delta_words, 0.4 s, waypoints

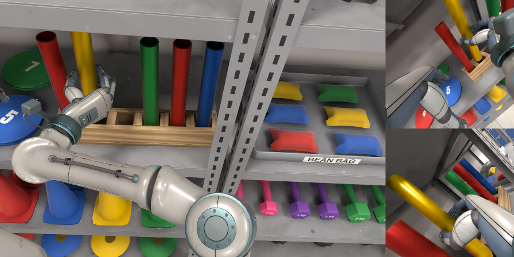R -186 478 537, -31 0 95, 95 -1 31, 31, tips 16 23 122, 21 69 123, 4 69 123, -13 69 119, -28 66 108. L -354 500 413, 0 100 0, -10 0 -100, 93, tips 15 10 122, 21 -103 119, 4 -105 123, -13 -106 119, -28 -102 98. Camera 693, 6 77 64, 100 -8 0

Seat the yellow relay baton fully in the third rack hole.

R right 9 tipaway 1 cw 2 tipright 1 close 14t501516496i500491499m500496499r500497500l500499500 L right 0
